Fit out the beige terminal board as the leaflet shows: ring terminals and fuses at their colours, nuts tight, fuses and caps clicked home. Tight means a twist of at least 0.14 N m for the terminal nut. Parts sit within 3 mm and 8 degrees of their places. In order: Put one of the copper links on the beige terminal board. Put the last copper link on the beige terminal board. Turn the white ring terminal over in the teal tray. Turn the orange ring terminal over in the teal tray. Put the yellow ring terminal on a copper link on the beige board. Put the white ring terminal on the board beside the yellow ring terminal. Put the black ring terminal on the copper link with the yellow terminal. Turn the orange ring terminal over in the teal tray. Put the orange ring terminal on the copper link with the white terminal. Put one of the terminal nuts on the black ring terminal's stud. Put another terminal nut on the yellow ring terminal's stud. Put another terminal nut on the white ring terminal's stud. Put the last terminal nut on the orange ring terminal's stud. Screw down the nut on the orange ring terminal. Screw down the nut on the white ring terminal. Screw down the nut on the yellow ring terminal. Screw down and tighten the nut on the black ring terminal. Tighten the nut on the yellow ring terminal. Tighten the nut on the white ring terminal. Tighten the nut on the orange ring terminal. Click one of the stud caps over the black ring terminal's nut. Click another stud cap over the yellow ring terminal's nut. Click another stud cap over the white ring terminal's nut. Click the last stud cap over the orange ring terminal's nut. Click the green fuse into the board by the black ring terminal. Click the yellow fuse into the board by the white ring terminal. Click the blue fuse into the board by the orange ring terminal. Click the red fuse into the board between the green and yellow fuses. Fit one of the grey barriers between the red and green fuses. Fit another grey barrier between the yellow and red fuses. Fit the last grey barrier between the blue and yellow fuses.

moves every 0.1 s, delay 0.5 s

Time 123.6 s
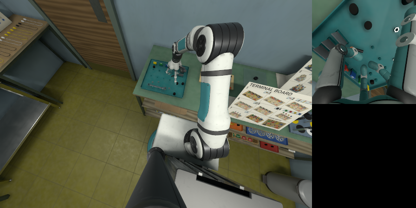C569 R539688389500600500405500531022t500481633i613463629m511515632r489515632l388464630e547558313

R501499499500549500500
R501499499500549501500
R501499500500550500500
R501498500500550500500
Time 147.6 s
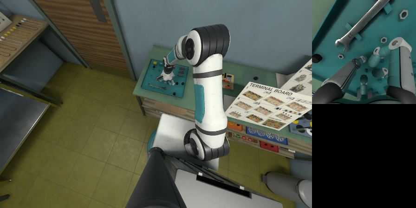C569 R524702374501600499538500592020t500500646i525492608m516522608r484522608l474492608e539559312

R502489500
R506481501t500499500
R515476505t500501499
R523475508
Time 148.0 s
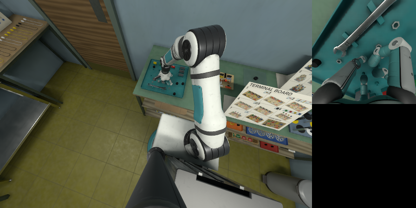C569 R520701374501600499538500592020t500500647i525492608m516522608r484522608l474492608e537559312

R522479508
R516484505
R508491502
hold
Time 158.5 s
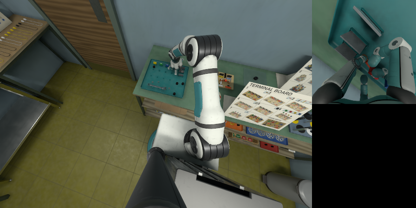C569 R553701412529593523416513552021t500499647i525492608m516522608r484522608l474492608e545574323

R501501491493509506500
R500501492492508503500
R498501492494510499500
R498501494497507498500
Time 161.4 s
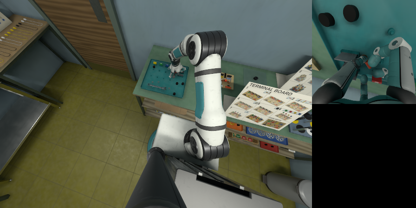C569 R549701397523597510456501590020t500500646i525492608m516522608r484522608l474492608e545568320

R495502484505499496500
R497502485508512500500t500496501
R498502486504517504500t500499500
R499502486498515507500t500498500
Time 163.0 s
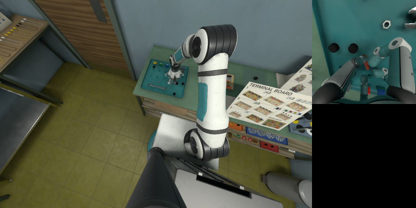C569 R543701379511599502452503587021t500501645i525492608m516522608r484522608l474492608e545560314

R491500495500531501500t500495503
R490500496500529500500
R488500497500520500500
R484501497500509501500t500496503
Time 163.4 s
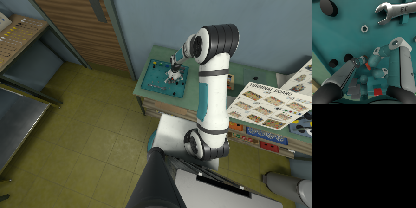C569 R539702376503600499487501599022t500502644i525492608m516522608r484522608l474492608e546559314

R483501497
R482500498500501500500t500495503
R481501498t500495503
R481501498
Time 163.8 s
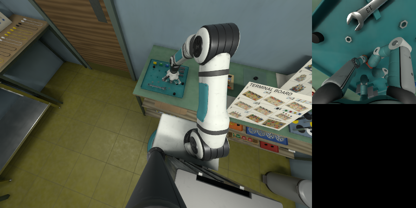C569 R535701375501600500530500596021t500501646i525492608m516522608r484522608l474492608e545558313

R482501498
R484501498t500495502
R490501498t500496502
Rt500494502
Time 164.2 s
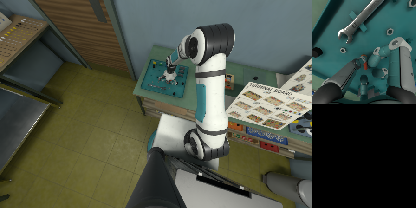C569 R528701375500600500537500593020t500500647i525492608m516522608r484522608l474492608e541558313

R500500499t500495502
R500497499
R502490499
R506482501
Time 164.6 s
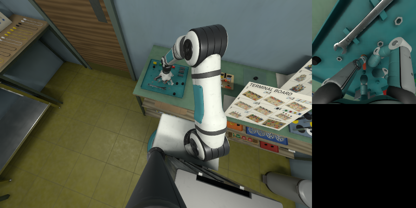C569 R521701374501600500538500593021t500501647i525492608m516522608r484522608l474492608e537559312

R514476505
R521474508
R520479507
R515485505t500501500
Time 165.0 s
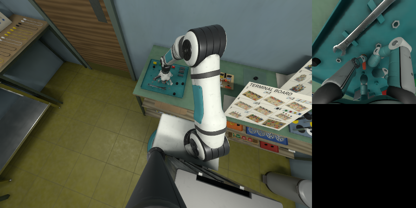C569 R520701374500600500538500593022t500498647i525492608m516522608r484522608l474492608e537559312

R508492502t500502500
Rt500503499
hold
Rt500501499
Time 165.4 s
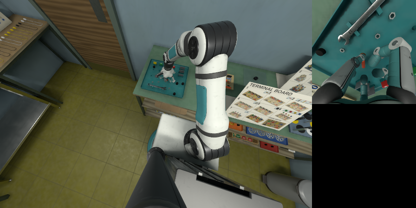C569 R525692376500600500538500593023t500496648i525492608m516522608r484522608l474492608e541554309

Rt500501499
Rt500502499
Rt500502499
Rt500502499
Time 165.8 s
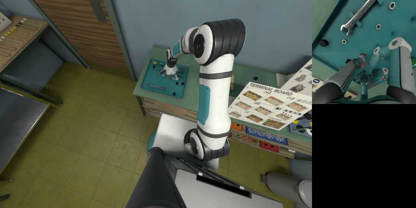C569 R529688378500600500538500593022t500497649i525492608m516522608r484522608l474492608e543553308

hold
Rt500501499
R500499499
R493505496500509500500
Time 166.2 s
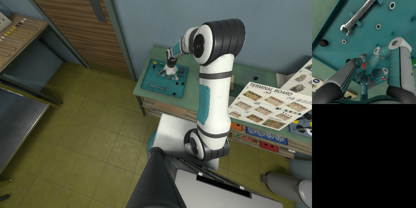C569 R529689378500600500538500593021t500499647i525492608m516522608r484522608l474492608e543553308

R485512493500519500500
R481518491500523500500t500499500
R481519491500523501500
R488517494500515501500t500499501
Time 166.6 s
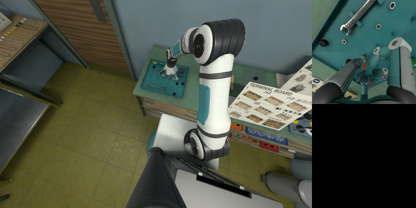C569 R529689378500600500538500593021t500501646i525492608m516522608r484522608l474492608e543553308

R496514497500506500500t500501500
R500511499t500501500
R501508499500500501500t500501500
R502504499495500506500t500499500
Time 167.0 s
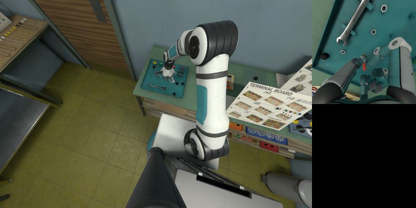C569 R524693376500600500557500582021t500501646i525492608m516522608r484522608l474492608e540555309

R503501500489500511500
R503500502485500514500t500498501
R503500502484500515500
R502499501487500513500
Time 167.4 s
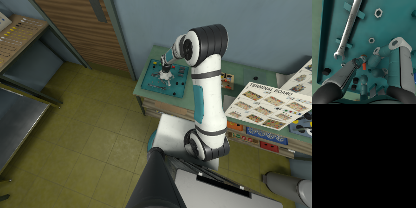C569 R520700375500600499568500573021t500501646i525492608m516522608r484522608l474492608e537559312

R501496500492500509500
R501494499496500504500
R501493499
R505489499504500496500
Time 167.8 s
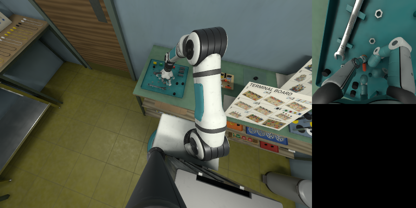C569 R521701375484597483567523571020t500500646i525492608m516522608r484522608l474492608e543566319

R510484499510500492500
R514479500514500488500
R517478500515500485500
R515480501514500487500
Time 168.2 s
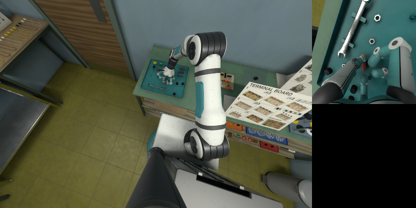C569 R521700375474593473563538568020t500500647i525492608m516522608r484522608l474492608e546569321

R511485501511500490500
R506491500506500494500
R502496499t500501499
hold
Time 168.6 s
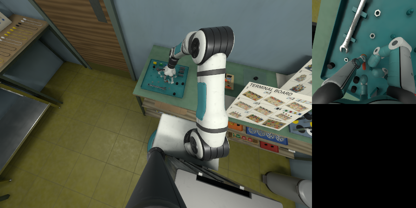C569 R525695375484597484567522571021t500499647i525492608m516522608r484522608l474492608e545560315

hold
hold
hold
R496502496500485500500
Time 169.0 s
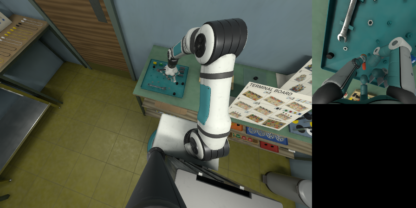C569 R530688377499600500569501573021t500499647i525492608m516522608r484522608l474492608e544552307

R492505494500470500500
R488507492501461500500t500500501
R487508491501456500500
R486508491500453500500
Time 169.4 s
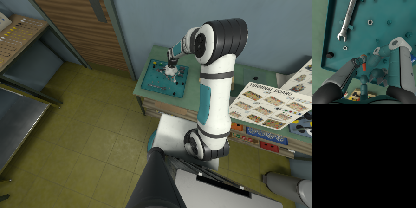C569 R530688377499600500568501573020t500500646i525492608m516522608r484522608l474492608e543552307

R486509492500454500500t500499500
R487510492500459500500
R490511492500466500500
R495512495501479500500t500500499
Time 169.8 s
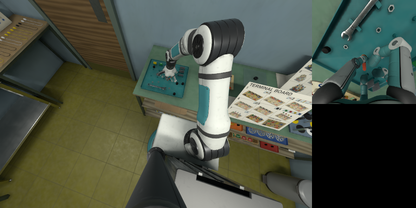C569 R527691375500600500537500593020t500500646i525492608m516522608r484522608l474492608e542553307

R498513498t500501499
R500510499500499500500
R501507499499500501500t500501500
R502503499498500504500t500501500
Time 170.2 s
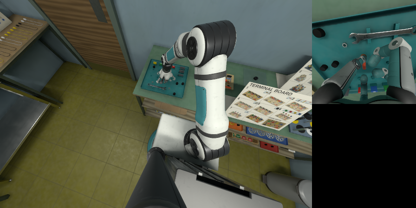C569 R521695372500600500472500596021t500499647i525492608m516522608r484522608l474492608e538554308

R502501499496501508500
R502501500495501511500
R502501501494500512500t500498501
R502501500494500512500
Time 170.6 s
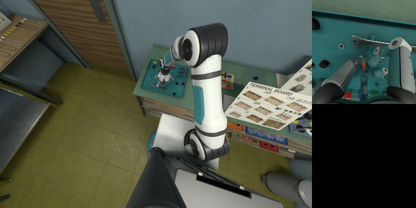C569 R519701371500600500454500589020t500500646i525492608m516522608r484522608l474492608e536557310

R502501500494500512500
R502502500495500512500t500497502
R501502500495500512500
R501502500495500511500t500496502
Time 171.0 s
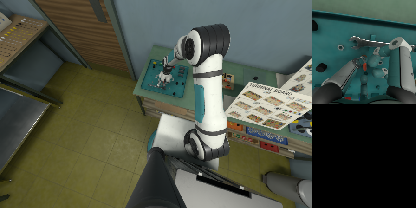C569 R519701371490599495455500589021t500502646i525492608m516522608r484522608l474492608e539559312

R501502499495500510500t500496502
R501502499497500507500
Rt500496503
R500501498t500495503
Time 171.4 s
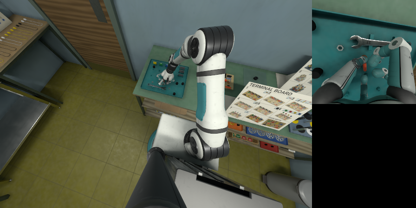C569 R519701371474596487455500589022t500502645i525492608m516522608r484522608l474492608e545562316

R500499498
R500497498
R500495498
R500493498
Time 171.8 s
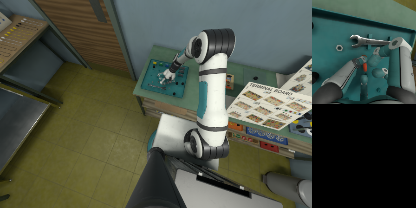C569 R519701371461590481454499589021t500501646i525492608m516522608r484522608l474492608e549565319

R500493498
R500495499
hold
Rt500501499
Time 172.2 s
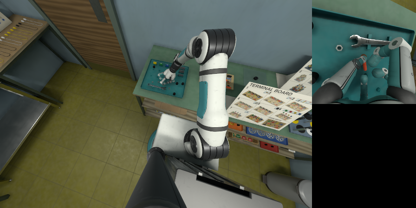C569 R520701371461590481454499589021t500499647i525492608m516522608r484522608l474492608e549565318

hold
Rt500502499
Rt500502499
R501498499t500503499
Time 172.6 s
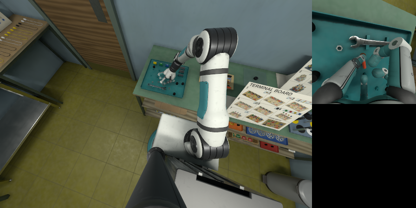C569 R519699371461590481454499589022t500497648i525492608m516522608r484522608l474492608e549564318

R503493500504494498500t500502499
R505490500508486497500
R505492500512478495500t500501499
R506496501514474493500
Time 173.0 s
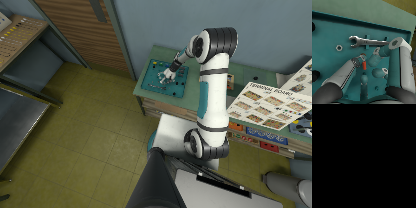C569 R519698371461590481454499589022t500498648i525492608m516522608r484522608l474492608e549564317

R507498502514472492500
R508498502513471492500
R508498502512470491500
R507498501510470490500
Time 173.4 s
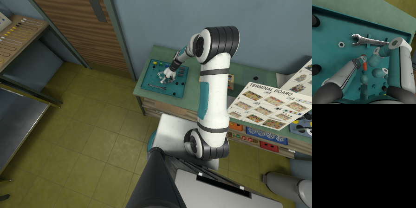C569 R520696371465592482446495584020t500500647i525492608m516522608r484522608l474492608e549561316

R506500502508471490500t500499500
R506503501507474490500
R505508500505483493500t500499501
R502511499502493497500t500501500
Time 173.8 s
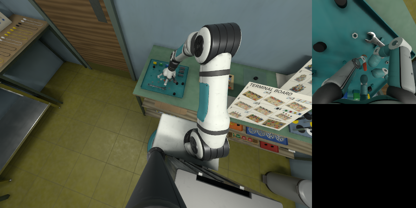C569 R524696373481598490416489553021t500501646i525492608m516522608r484522608l474492608e545557312

R501511499t500501500
R501508499500500501500
R501504499501500505500
R502501499501500509500
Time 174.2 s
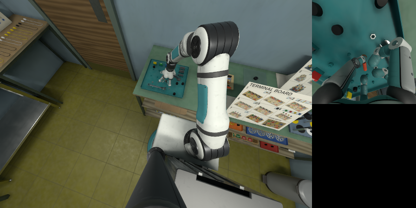C569 R527696374497600498401498512020t500500646i525492608m516522608r484522608l474492608e542556310

R503500498500501511500t500499501
R503500499500501512500
R502500499501500513500
R502500498501500512500t500498501
